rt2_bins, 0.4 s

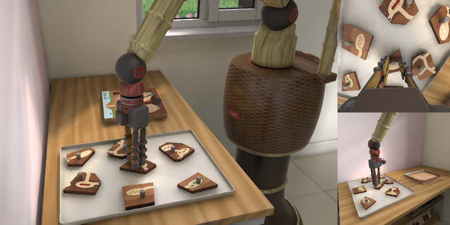R 689 112 44, 0 0 -100, 17 -99 0, 30. Base. Camera 1025 872 594, -46 -77 -44, -86 51 1

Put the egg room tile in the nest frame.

0 128 128 127 129 127 128 255 128 128 128
